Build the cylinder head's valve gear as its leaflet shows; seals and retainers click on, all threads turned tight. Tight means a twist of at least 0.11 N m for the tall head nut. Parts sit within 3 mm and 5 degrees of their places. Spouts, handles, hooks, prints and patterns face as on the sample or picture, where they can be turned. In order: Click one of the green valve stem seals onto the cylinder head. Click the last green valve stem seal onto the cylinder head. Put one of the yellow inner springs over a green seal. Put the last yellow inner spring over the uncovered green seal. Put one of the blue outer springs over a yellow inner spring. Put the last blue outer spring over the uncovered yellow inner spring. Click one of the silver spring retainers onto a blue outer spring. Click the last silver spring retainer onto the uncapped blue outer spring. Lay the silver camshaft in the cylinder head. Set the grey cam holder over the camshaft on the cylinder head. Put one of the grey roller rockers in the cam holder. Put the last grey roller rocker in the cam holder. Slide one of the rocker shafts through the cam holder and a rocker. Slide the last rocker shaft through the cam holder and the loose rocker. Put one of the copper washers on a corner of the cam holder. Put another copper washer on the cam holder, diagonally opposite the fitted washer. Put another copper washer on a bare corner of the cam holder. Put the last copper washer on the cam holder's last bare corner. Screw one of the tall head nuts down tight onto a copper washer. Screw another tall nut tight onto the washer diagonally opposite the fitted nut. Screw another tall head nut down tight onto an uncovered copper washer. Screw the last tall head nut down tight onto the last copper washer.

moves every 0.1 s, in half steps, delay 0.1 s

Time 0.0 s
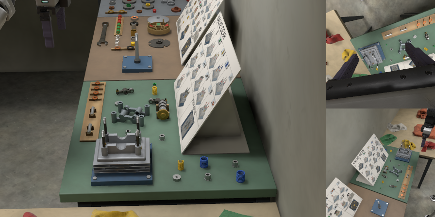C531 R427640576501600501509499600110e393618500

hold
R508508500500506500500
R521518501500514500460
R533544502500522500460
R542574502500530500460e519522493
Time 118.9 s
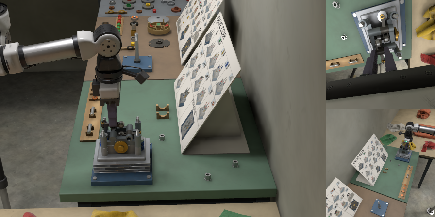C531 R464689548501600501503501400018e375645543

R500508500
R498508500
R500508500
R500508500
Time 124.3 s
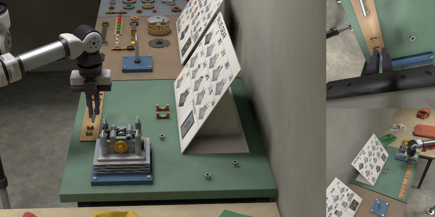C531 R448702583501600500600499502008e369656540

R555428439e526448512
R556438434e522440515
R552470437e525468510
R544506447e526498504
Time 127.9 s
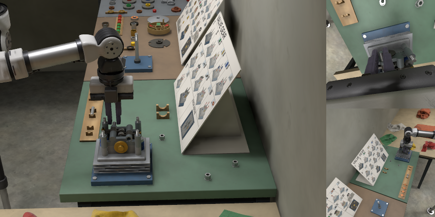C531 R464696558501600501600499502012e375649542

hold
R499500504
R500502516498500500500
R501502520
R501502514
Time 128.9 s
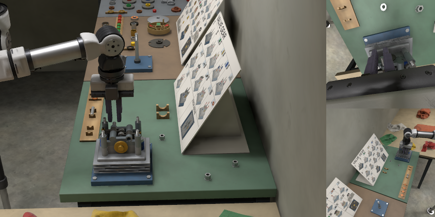C531 R464696561500600500600500502013e376649542

hold
hold
hold
hold
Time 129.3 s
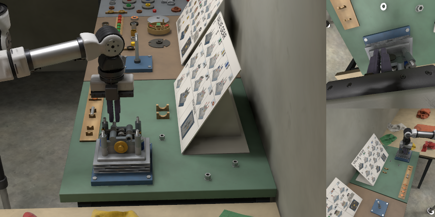C531 R464696561500600500600500502005e376649542

hold
R501500496
R501500489
R500500484
R499500482
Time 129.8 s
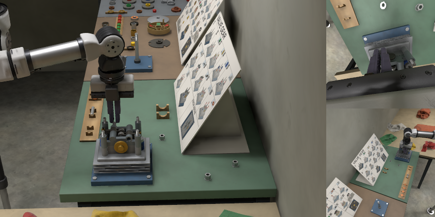C531 R464696560500600500600500502005e376649542

R501500479
R501500479
R500500484
hold
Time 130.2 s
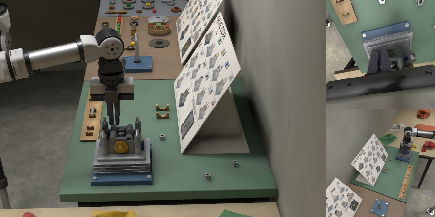C531 R464696557500600500600500502005e376649542

hold
R500500500
R500500506
R501500510
R499496513
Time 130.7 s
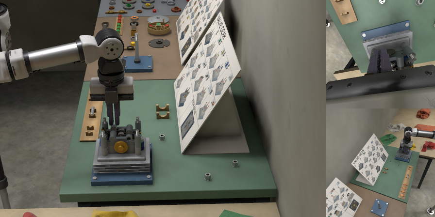C531 R464696557500600500600500502005e375649542

R493484522
R482476535500500500511
R468488562
R458506585
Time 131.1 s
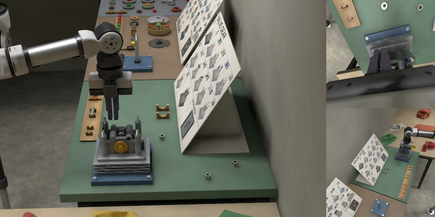C531 R462693562501600500600499502005e375648542

R452524595
R452534595
R453542592
R455546590
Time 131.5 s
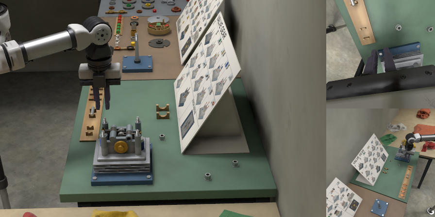C531 R453697580501600499600499502016e372647542

R458554585
R462560578502498500500
R472558559
R482550535
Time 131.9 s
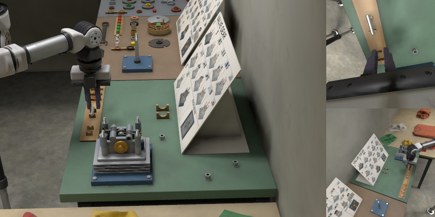C531 R444708598501600499600499502016e374650541

R491528515
R497510505
hold
hold
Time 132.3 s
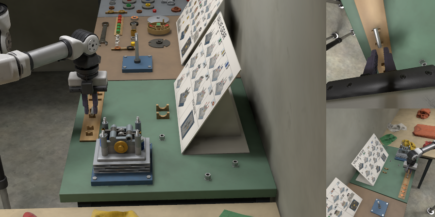C531 R442715603501600500600499502016e375653541

R501512506
R501522512500500502484
R501518510
hold
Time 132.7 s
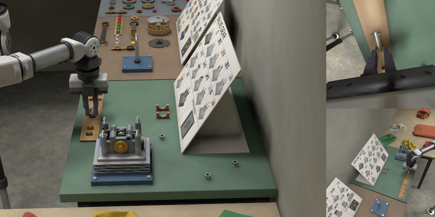C531 R442718604500600500600500503016e377654541

hold
hold
hold
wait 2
R505480488
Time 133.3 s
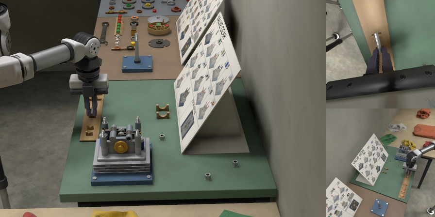C531 R442718604500600500600500503008e377654541

R512460474
R519442454
R527434435
R532432424
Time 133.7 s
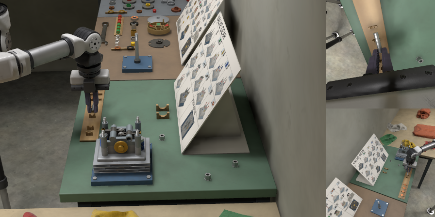C531 R444711599500600500600500503008e375651541

R536436421
R537440418
R536444415
R536446413
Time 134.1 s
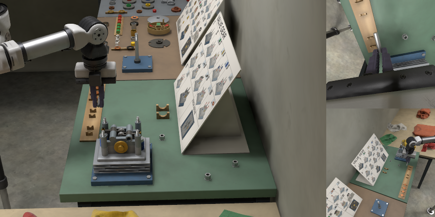C531 R451697583500600501600500503008e371647542

R538448412
R540452412498502499500
R539456410
R539458408
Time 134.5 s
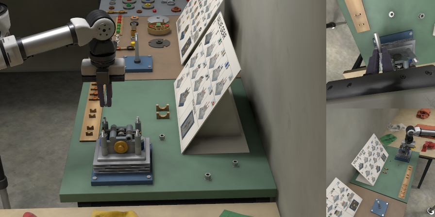C531 R459686565500600501600500502008e373644543

R540464405
R540472405
R541480403
R541500403498500500500
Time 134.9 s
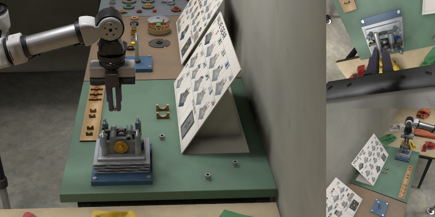C531 R466679547500600501600500502008e379642544

R539524410
R529558435
R517582463
R507582486
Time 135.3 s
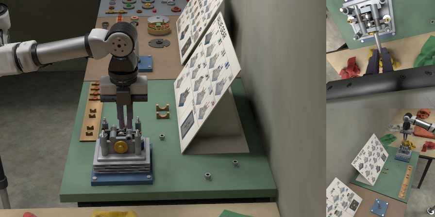C531 R474682527500600501600500502008e389645545

R501564496
R500534500
R500512500
hold
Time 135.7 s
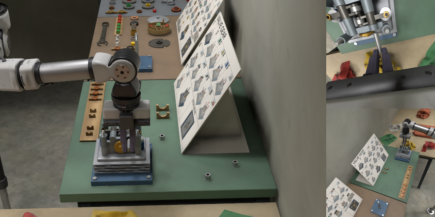C531 R475696525500600500600500502008e388652544

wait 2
R500500502
R500500506
R499500511
R499500511
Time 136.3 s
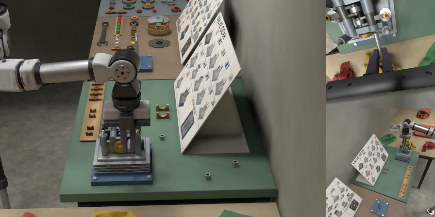C531 R475696526500600500600500502008e388652544

R501500510
R501500512
R500500515
R500500515
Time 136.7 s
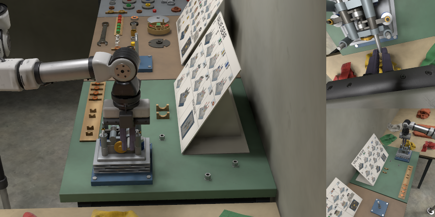C531 R475696528500600500600500502008e387651543

R501500512
R501500512
R501500512
R501500512
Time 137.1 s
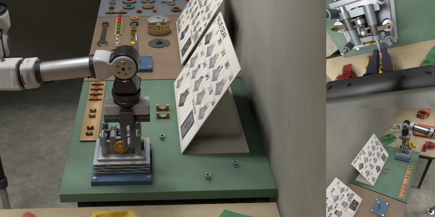C531 R475696530500600500600500502008e387651543

R501500512
hold
hold
hold
